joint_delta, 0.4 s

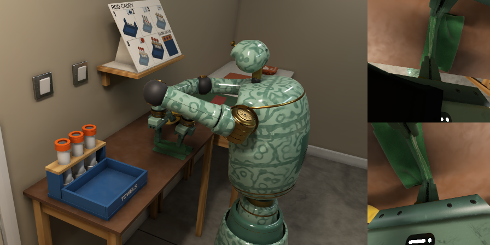R joints 98 -7 -89 69 -130 111 39, 496 91 66, -2 -2 -100, 0 100 -2, 4. L joints 125 26 -119 135 97 -76 133, 390 85 69, 25 -6 -97, 0 -100 6, 3. Torso joints 243. Base. Camera -172 1324 805, 37 -83 -42, -90 -43 7

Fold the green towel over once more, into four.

R536638510708449478578502 L577349540489527445658502 B500500500
